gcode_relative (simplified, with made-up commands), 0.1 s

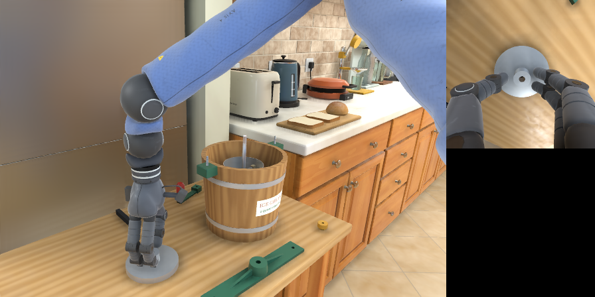R 662 -481 44, -1 0 -100, -22 98 1, 45, tips 0 -35 176, 15 33 178, -15 33 179. Base. Camera 290 38 513, 34 -88 -34, -93 -37 2

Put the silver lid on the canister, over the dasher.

G91 G1 X0.0 Y0.0 Z0.0 A0.0 B0.0 C0.0 S46.2
